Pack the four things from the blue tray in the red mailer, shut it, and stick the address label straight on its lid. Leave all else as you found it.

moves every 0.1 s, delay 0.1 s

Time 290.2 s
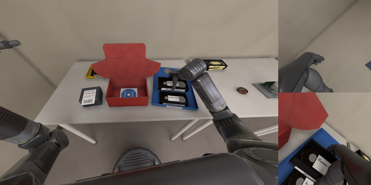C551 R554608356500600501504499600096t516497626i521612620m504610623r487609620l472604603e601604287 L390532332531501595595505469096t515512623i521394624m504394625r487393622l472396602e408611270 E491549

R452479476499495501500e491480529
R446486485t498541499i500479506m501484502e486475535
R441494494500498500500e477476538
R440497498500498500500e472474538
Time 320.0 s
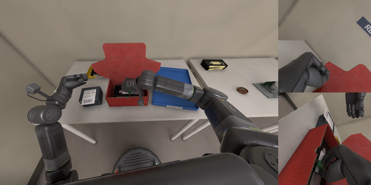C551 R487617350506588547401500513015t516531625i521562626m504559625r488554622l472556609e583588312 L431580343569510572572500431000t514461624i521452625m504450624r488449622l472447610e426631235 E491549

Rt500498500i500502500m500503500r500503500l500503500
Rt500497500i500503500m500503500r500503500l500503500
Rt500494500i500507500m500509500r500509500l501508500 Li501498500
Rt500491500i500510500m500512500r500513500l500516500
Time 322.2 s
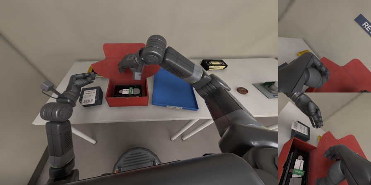C551 R488578351496596529412483544071t515504625i521590626m504590626r488591622l473589609e579574319 L442580346569510572572500431000t514461623i522452625m504450625r488449622l472447610e426631238 E491549

R501452502492514511500l500501500 L519499504e496499506
R500453502492514511500l500502500 L519498504e497498507
R500454504491514511500l499502499 L519498504e503499507
R499455507491514511500 L518499505e504499508
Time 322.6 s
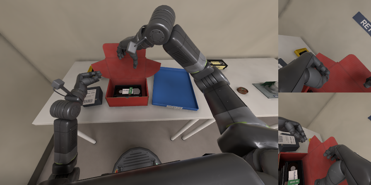C551 R487561351487597521424477560073t515503625i521590626m504590626r488591622l473591609e576568322 L449580348569510572572500431000t514461623i522452625m504450625r488449622l472447610e425631240 E491549

R497459515492514511500 L518499505e501499508
R494464525492514511500 L518499504e497498509
R490473538493512510500 L516498503e497498508
R487482547494510508500 L513499503e498498506
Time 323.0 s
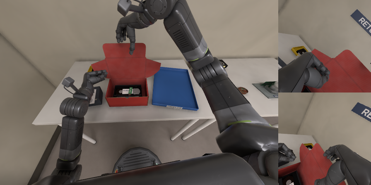C551 R484545361474596512442475578073t515503625i521591626m504590626r488591622l473589609e567558325 L457580350569510572572500431000t514461623i522452625m504450625r488449622l472447610e425630243 E491549

R486489552495509507500 L510499503e498498506
R486493550496508506500 L509499502e498498505
R489496541497506505500 L509499501e498498505
R492496530499505504500 L508498500e498498505
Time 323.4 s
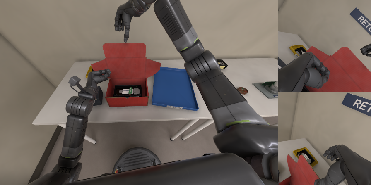C551 R479542378468594508452477585073t515503625i521591626m504590626r488591622l473589609e560554325 L460580351569510572572500431000t514461623i522452625m504450625r488449622l472447610e425630245 E491549

R497497516500503502500 L506498500e498499503
Le499499502
Li500499500
hold
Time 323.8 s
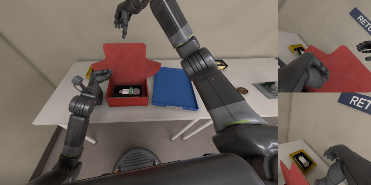C551 R478541384466594508456476586073t515503625i521591626m504590626r488591622l473589609e556552325 L462580351569510572572500431000t514461623i522452625m504450625r488449622l472447610e425629246 E491549

hold
R500505503 L509498503
R500512506 L519497507i500498500e509499513
R500518507 L531496512e508496522
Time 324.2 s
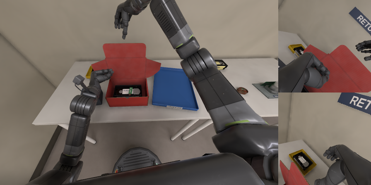C551 R478543385466594509456476586073t515503625i521591626m504590626r488591622l473589609e556552326 L464579352569510572572500431000t514461623i521452625m504450625r488449622l472447610e426629247 E491549

R501519505 L536496516e505492529
R501518500 L536495517e503489531
R501516496 L530495517e499487530
R500512491 L522496515e496486526
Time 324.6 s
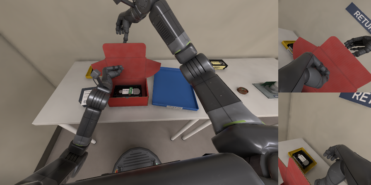C551 R478551387466594509456476586073t515503625i521591626m504590626r488591622l473589609e557558325 L478578359569510572572500431000t514461623i521452625m504450625r488449622l472447610e428625260 E491549

R500508487 L516497513e494487522
R500503483 L508498509e492490516
R501500480 L503498506t501497499e492492511
R500500476498500499500 L500499503e494495506
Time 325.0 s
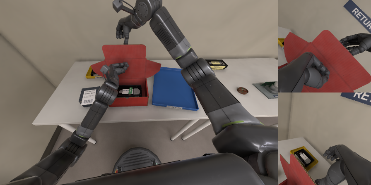C551 R478554382466594509456476586072t515503625i521591626m504590626r488591622l473589609e559561325 L483577364569510572572500431000t514461623i521452625m504450625r488449622l472447610e426622266 E491549

R500502473497500498500t500500499
R500507472495500498500
R501511473494500497500 Lm500499501
R500517476494500497500 L500499501
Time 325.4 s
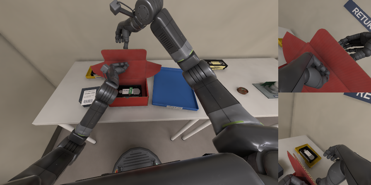C551 R478555372468595505456481587067t513508624i521591626m504590626r488591622l473589609e562563325 L483577364569510572572500431000t514462623i521453625m504453623r488449622l472447610e425621267 E491549

R499522480494500497500t503492500 L500501502
R499526484494500497500t504491500 L500505502
R499529488494500497500t504489500 L500510502i501496501
R499529493495499498500t504489500 L500517504i501496501
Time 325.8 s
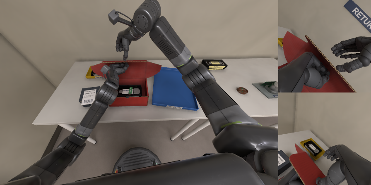C551 R479563365472596497455489589067t514508624i521591626m504590626r488591622l473589609e562567324 L483579364569510572572500431000t514462623i521453624m504453623r488449622l472447610e425621267 E491549

R499528498496499498500t502497500i500499500m500497500r500498500l500499500 L499521504
R500525501497500498500t500502500i500497500m500495500r500496500 L494522502
R501522502t498505500i500494500r500496500l500498500 L487520498m500498501e488504484
R501520503t498506500i500497500m500495500r500495500l499501499 L477518489t502482493i499505497m500502499e478503478
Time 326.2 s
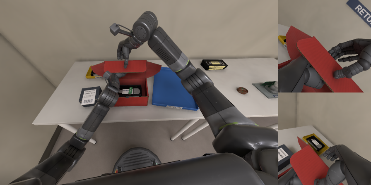C551 R479573364474596492454495589069t517504624i521589626m504587626r488588622l474585610e563572323 L481587365569510572572500431000t514462623i522452625m504452624r488449622l472447610e425623262 E491549

R501517504t498506500i500497500m500495500r500495500l499502499 L469515479t505468485i498513493m501507496e471502470
R501514504i500497500m500495500r500495500l499503498 L462511470t506462478i498518489m501510494e465500462
R502512505t497506500m500495499r500495500l499508498 L458506465t507464479e460495459
R502509504t498500500i500496499r500495500 L456502466t508466480e457489459
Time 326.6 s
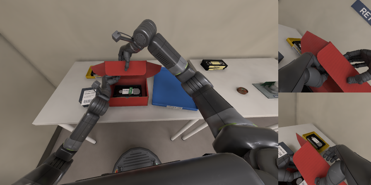C551 R479578365475596491454496589060t517508624i521584626m504581626r488582622l474583611e564575322 L469593357569510572572500431000t512455622i520452625m505450625r488449622l472447610e414624251 E491549

R503505504i500503500m500506500r500506500l499504499 L455498471t508469481i499519490m500511494e454482463
R506492500t498493500i500508500m500511500r500511500l500504499 L462492484498504503500t506481490i500510494m500504496r499495500l499495500e450470480
R511480497501500501500t497493500l500503499 L470488496497509507500t503507501i501488502m500489500r499486501l499486500e445457497
R519470495502500501500t497494500 L474484503496512510500t502527504i502479502m500481502r500482500l500485500
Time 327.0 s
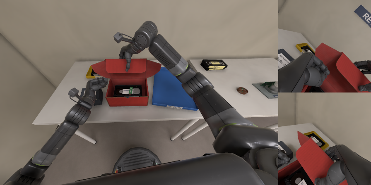C551 R481576366474596492454495589071t516503624i521589626m504588625r488590622l473591609e566574322 L451591348572514568568502427000t513452620i522448625m503447624r487444622l471442610e391613238 E491549

R527468497502500501500t497497500m500502500 L474485505495513511500t501529504i501483502m500483502r501489499l500488500
R537465502503501503500 L472483504495513512500t500520502i500486500m501488500r501491499l501491500
R545467505503502505500t499503500i500498500m500497500r500498500l500497501e532489495 L472483504495513512500i499494499r500495500l501494499
R547476506500505508500t500510500i500492500m500491500r500492500l500492501 L474483504495513511500
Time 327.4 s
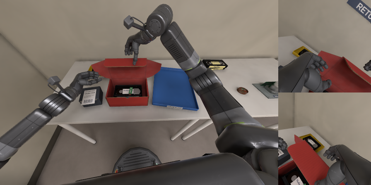C551 R492565366472596495456491589075t514500624i521590626m504590625r488591622l473592608e572571322 L442586349579528555555506417034t514478624i523429626m503429626r488430621l472428610e376594239 E491549

R546486505497508511500t501512500i500489500m500488500r500489500l500488501 L476484505495513511500
R539496504494509513500t501512500i500489500m500488500r500488500l500488500 L478485507495512510500t501499500i499500500l500499500
R534500503494510513500t501511500i500489500m500490500r500489500l500491500 L479486509495510509500
R531503502494510513500t500510500i500495500m500495500r500495500l500496500 L483486511495510509500
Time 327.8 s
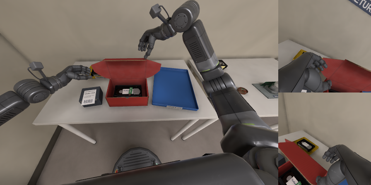C551 R508560368457590495467489594049t515513624i521578626m504577625r488578622l473578609e585572317 L432581351582543539540507409036t515479624i521428626m504428625r487428621l473426609e366569241 E491549

R533504502493511514500t500499500i500499500m499500500r500496500l500498500 L485486514495512511500e503496519
R536505502492511515500t500503499i500496499m500498500 L489485518495514511500e507502528
R539507503492512515500t500502500i500497500m500498500 L492486521495515511500
R540513504493511514500t500503500i500498500m500499500 L495487523496514511500
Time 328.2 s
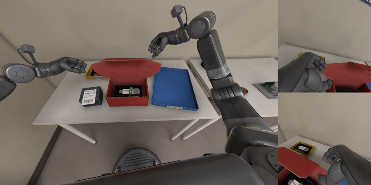C551 R522562369438578495485495599038t515519624i521572625m504572625r488573622l473575609e597581308 L425576358579558520521504402035t515478624i521428626m504428625r487428621l472425609e368565251 E491549

R542525507494509512500t500500501m500499500 L497490525496514511500
R538532509495507509500t500501500i500499500 L501493524496511510500
R529531509497504505500t500502500i499500500 L507500520497508507500
R517522506 L509505514499504504500
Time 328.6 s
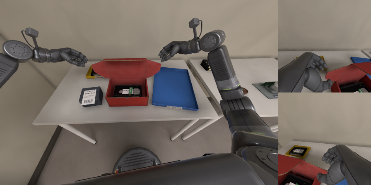C551 R535572372428569497496500600036t515520625i521571625m504572625r488573622l473575609e604587299 L424574366574567505506500400035t515478624i521428626m504428625r487428621l472425609e373565264 E491549

R508511502i500501500 L506505507
hold
hold
hold
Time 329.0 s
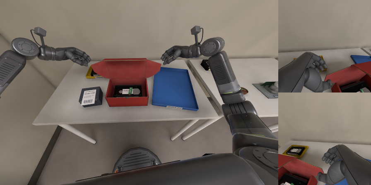C551 R538576374428569497496500600035t515522624i521572625m504571625r488573622l473575609e606590295 L427576369572569503504500400035t515478624i521428626m504428625r487428621l472425609e376565269 E491549

hold
hold
R495504499t500504500i500495500m500496500r500495500l500496500 L505503500t500496500i500506500m500504500r500504500l500505500
R490508499t500505500 L509507501m500505500r500505500
R487511499t500505500i500495500m500495500r500494500l500495500 L512511501i500506499m500505500r500505500l500505500
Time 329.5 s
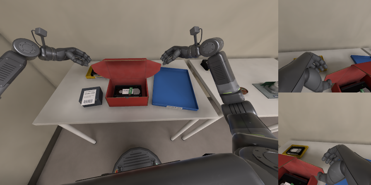C551 R536578374428569497496500600029t515525624i521569626m504568625r488569622l472572609e605591295 L428577369572569503504500400029t515475624i521432626m504431625r487431622l472429609e376565270 E491549

R487510500t500504500i500495500m500496500r500494500l500495500 L512511502t500497500i500506499m500505500r500505500l500505500
R487511500500501500500t500504500i500495500m500496500r500494500l500495500 L512511501t500497500i500505500m500505500r500505500l500505500
R488511500t500504500i500494500m500495500r500494500l500495500 L512510501m500505500r500505500l500505500
R489510500t500504500i500494500m500495500r500494500l500495500 L512510501500501500500t500497500i500504500m500505500r500505500l500505500
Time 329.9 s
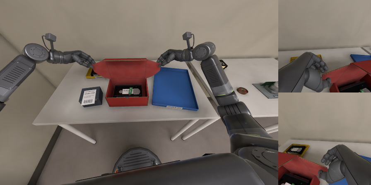C551 R532582374428569497496500600020t515529624i521563626m504564625r488563622l472567609e604593296 L432582370572569503504500400020t515472624i521438625m504436625r487436622l472434609e377567270 E491549

R489508499t500504500i500494500m500495500r500494500l500494500 L511509501t500497500i500505500m500505500r500505500l500505500
R493505499t499504500i500494500m500495500r500494500l500494500 L506506500t500496500i500505500m500505500r500505500l500505500
R498502498500501500500t499505500i500494500m500495500r500494500l500494500 L503502499500499500500t500496500i500505500m500505500r500505500l500505500
R500500494500506500500t500505500i500494500m500495500r500495500l500494500 L501499494500493500500t500496500i500505500m500505500r500505500l500505500
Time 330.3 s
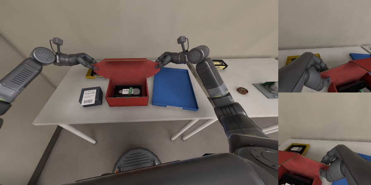C551 R528585374428569497497501600007t515535625i521555626m504557625r488554622l472559610e602595295 L436585371572569502503500400010t515468624i521444625m504443625r487443622l472441609e378569271 E491549

R500499489500512500500t500505500i500495500m500495500l500494500 L501499489500487501500t500496500i500505500m500505500r500505500l500505500e488491485
R499499484500517500500t500505500m500495500r500499499 L502499484500483501500t499496500i500505500m500505500r500504500l501504500
R497499481500519500500t501505498i500496498m500500499r500498499l501495500 L505499482500482500500t499496501r500501500
R494500480501519500500t502511496i499494498m500500499r500496498 L507499480500481499500t500499500m500501499r500501499l500502500
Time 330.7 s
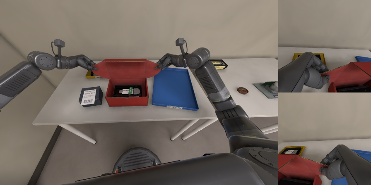C551 R528585370428569510514501599001t514537625i521552626m504553626r488554623l472553610e603597293 L436585367570570515521500402002t515465624i521448626m504448626r487447622l472446609e374566266 E491549

R491500480500519500500t502515494i499493497m500498498 L510500480500481499500t501495498i500504498m500502498r500502499l500505500
R489500480500519500500 L513500480500481500500t502490496i499506498m500504498l500504500
R487499480500519500500t503514495i499492496m500496498r501495498l500499500 L515500481500481500500t503486495i499507497r501503499
R484499482500518501500i499490496 L518500483500481499500
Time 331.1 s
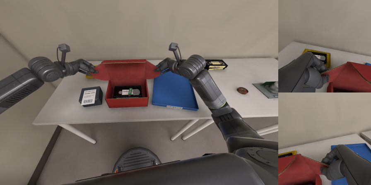C551 R525586363435569531543500590000t514539624i521552626m504553625r487552622l473550610e599602292 L440585360563570535548501412000t515463624i521449626m504449625r487448621l472451609e372566261 E491549

R482499484500518501500 L520500485500481499500i499510496m501505498
R480499486500518500500r500499500e464506519 L521500488499481500500e513507523
R479500488499518500500e461503520 L521500490499482500500t501487496m500502499e517506528
R479500490499517500500m500499500e460501519 L521500492499483500500i500511496e520506530
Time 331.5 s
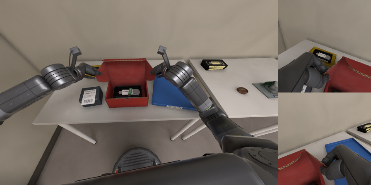C551 R520585359443569545562500579000t515539624i520554626m504551624r488550621l473549610e590605297 L445585356553569549567500426000t516463624i520447626m504451625r488450621l473451609e374568266 E491549

R481500492500514500500t501510497i500491497r500499500 L520500494500486500500t500490497i500509497m500501500
R486500496500508499500t500504499i500496499 L515501497500492500500t500497499i500504499m500501500
Rt499500500i500499500m500501500r500501500l500501500 L510501498499497500500t499501500i499501500m501500500r500499500l500499500
Rt498499500i500500499m500502500r500502500l500502500 Lt498502500i499501499m500499499r500498500l500498500
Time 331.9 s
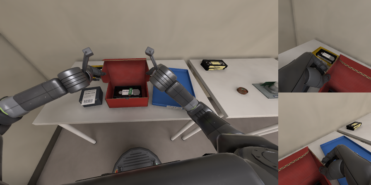C551 R515585357452568555575500566001t517538624i521556627m504551624r488549621l473549610e577605302 L450585355544568558579501439001t518463624i520444627m504450625r488450621l473451609e381571275 E491549

Rt498498500i500501500m500503500r500503500l500503500 Lt498502500i500501499m500498499r500497500l500497500
Rt498498499i500504500m500503500r500503500l500503500 Lt498502499i500497500m500498499r500497500l500497500
Rt498495499i500506498m500506500r500508500l500507500 Lt498504499i500497498m500493500r500493500l500493500
Rt498491499i500508497m500510500r500508499l500516500 Lt497509500i501486498m500488501r500491500l500485500
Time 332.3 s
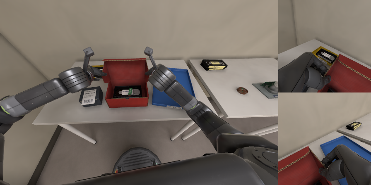C551 R515585357452569555575500566006t516535624i520557627m504555624r488553621l473552610e576605303 L450585354544569558579501439007t518467624i520444627m504448624r488446621l473448609e382571276 E491549

Rt499492500i501509495m500509501r500509500 Lt498509500i501488497m500489501r500490501
Rt500497500i501510496r500508501l500509500 Lt499504501i502487497
R501498498500499500500i501507498 L500498499500501500500t500498500l500497500
R508492498500494500500t501502501i501503500 L493492498500507500500t500496500i501498499m500499500
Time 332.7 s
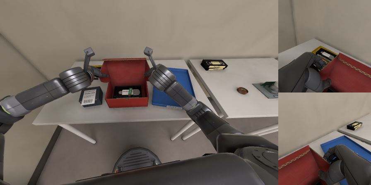C551 R514586357452569554574500567025t515527624i521570623m504565625r488564622l473567610e576605302 L451586354544569557579500438028t515475625i521429624m504435625r488436622l472434609e382571276 E491549

R516486498500488500500i500496502r500501500 L485486497500513500500i500505502
R523482498500483500500t500501500i500494502 L478482495500517500500i499507502
R525482497500481500500t500495500i499500502m501505500r500506500l500506500 L477482495500518500500t500506500i499500502m500495500r499493500l500493500
R528486499500481500500t500493500i500504501m501507500r500507500l500507500 L474485498500519500500i500497500m500493500r499492500
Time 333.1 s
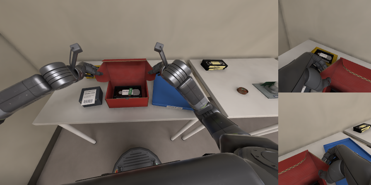C551 R520581356443569544562500579023t515529624i521568625m504566625r488566622l473568610e584604300 L445581353554569548567500426024t515472624i521432625m504434625r488435622l472433609e376568268 E491549

R530490503500481500500m500506500e544490478 L472489501500519500500m500495500r500494500l500494500
R531494506500481500500e542489475 L470493503500519500500
R529496507500481500500t500498500i500501500r500501500l500501499e536489476 L471495505500519500500t500502500i500498500m500499500r500498500l500498500
R523500512500481500500t500493500i500506500m500506500r500506500l500506500e526492481 L475500511500519500500t500507500i500494500m500494500r500494500l500494500
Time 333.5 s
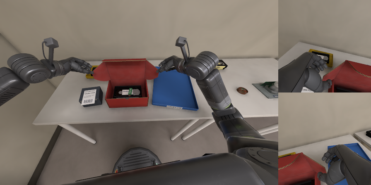C551 R531577357434569528539500592035t515522625i521572625m504572625r487572622l473574610e601600293 L434577353564570532545500411034t515478624i521428625m504428625r488428622l472426609e369563255 E491549

R517505518500481501500t500494500l500506500 L482505517500519500500l500494500
R512508524500481501500 L487509523500519500500
R508510526501482500500t500499500i500501500m500501500r500501500 L492510525501519500500t500501500
R499510524503482499500t500496500i500503500m500503500r500504500l500504500 L501510523504519501500t500503500i500496500m500497500r500496500l500497500
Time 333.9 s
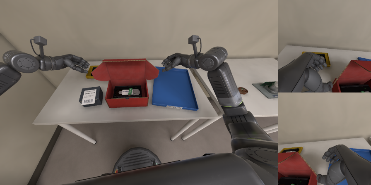C551 R538580365428569508511500599046t515516625i521578625m504578625r487578622l472580609e608597288 L427580361571569513518500402047t515484624i521423625m504422625r488422622l472420609e370564259 E491549

R490510520506483499500 L510509520506518502500t500503500m500497500l500497500
R484508515507485498500 L515508516507515502500
R483507511508487498500 L516507513507513502500e513507521
R489503506 L511504507505508502500e508503512
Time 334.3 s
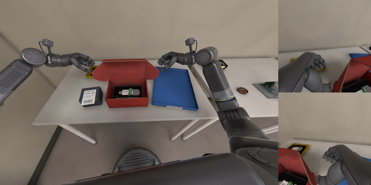C551 R533584371429570498491493599052t515513625i521580625m504580625r487581622l472584610e604597291 L431583368572570503498507400052t515487624i521419625m504420625r488419622l472417609e375568266 E491549

hold
R500498499501500500500
hold
hold
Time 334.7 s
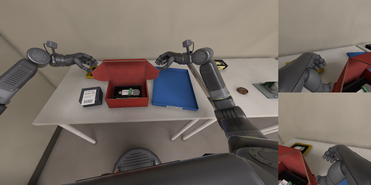C551 R531584372429571498486490599053t515513625i521580625m504581625r487581622l472584610e602598293 L433584369571571502493510401053t515487624i521419625m504419625r488419622l472417609e377568270 E491549

hold
R490500496503496500500t500496500i500504500m500504500r500504500l500504500 L510499495504503501500t500504500i500496500m500496500r500496500l501497500
R479500491507492499500t500498500i500502500m500502500r500502500l500502500 L520499489507506502500t500502500i500498500m500498500r500498500l500498500
R472500487510489498500t500495500i500505500m500505500r500505500l500504500 L528499485510508503500t500505500i500496500m500495500r500495500l500495500
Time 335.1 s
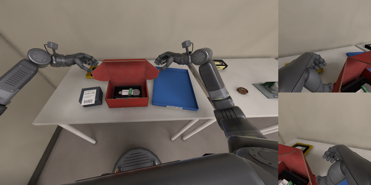C551 R528585371430571497481486597057t515510625i521583625m504583625r487584622l472587610e600599293 L436584367570572503489514402057t515489624i521417625m504417625r488416622l473415609e377569269 E491549

R471498486511488498500 L529499485511510503500r500497500l500497500
R470497486512488498500t501496500 L530498487512511503500t500504500
R470496487512488498500t501497500m500502500 L531497490512512503500t501503500i500498500l500499500
R471497490512488498500i500501500m500501500 L531496493512512503500m500499500
